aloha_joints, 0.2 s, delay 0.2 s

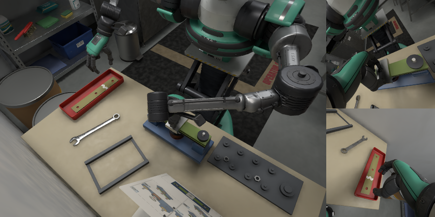R joints 116 102 -105 140 -119 70 -127, 402 -338 953, -1 1 -100, 98 -20 -1, 54, tips 15 12 125, 24 81 125, 7 81 125, -10 40 66, -22 39 60. L joints 103 27 -95 79 129 -102 -111, 443 73 955, -1 0 -100, 97 24 -1, 5, tips 18 -32 107, 18 -60 109, 7 -45 63, -10 -43 56, -22 -42 51. Torso joints 226. Base. Camera 772 282 1542, -46 -38 -80, -60 80 -3
[1.797, 0.463, -1.666, 1.381, 2.255, -1.782, -1.936, 0.06, 0.018, -0.032, 0.107, 0.018, -0.060, 0.109, 0.007, -0.045, 0.063, -0.010, -0.043, 0.056, -0.022, -0.042, 0.051, 2.024, 1.788, -1.832, 2.440, -2.073, 1.228, -2.213, 0.56, 0.015, 0.012, 0.125, 0.024, 0.081, 0.125, 0.007, 0.081, 0.125, -0.010, 0.040, 0.066, -0.022, 0.039, 0.060, 0.226, 0.000, 0.000, 0.000]

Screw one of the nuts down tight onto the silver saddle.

[1.807, 0.680, -1.666, 1.586, 2.277, -1.419, -1.430, 0.14, 0.018, -0.026, 0.107, 0.017, -0.066, 0.108, 0.007, -0.045, 0.064, -0.010, -0.042, 0.056, -0.022, -0.042, 0.051, 2.027, 1.790, -1.829, 2.441, -2.070, 1.231, -2.215, 0.56, 0.015, 0.013, 0.125, 0.023, 0.081, 0.125, 0.007, 0.081, 0.125, -0.010, 0.040, 0.065, -0.021, 0.039, 0.059, 0.225, 0.000, 0.000, 0.000]
